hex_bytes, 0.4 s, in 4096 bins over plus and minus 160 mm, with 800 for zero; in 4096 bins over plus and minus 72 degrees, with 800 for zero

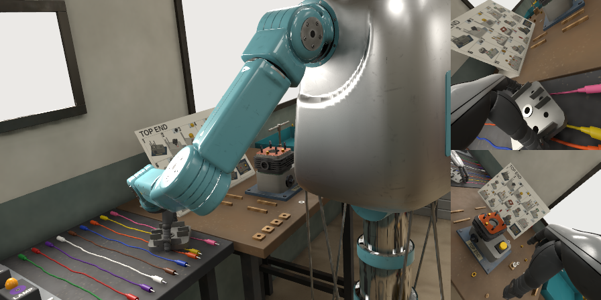R 302 228 1300, -1 100 2, -91 -2 41, 66, tips 15 -7 124, 15 104 124, 6 44 74. L -199 481 949, 0 100 2, 2 2 -100, 96, tips 14 17 121, 22 -111 122, 4 -106 125. Base. Camera 498, -3 26 96, 99 10 0

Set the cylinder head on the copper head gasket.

96890C88C75C76B67AA318018D880480171C8058008008008007FE7F880080080000F7FD8567D08027A47D67FA7D27EE800800800
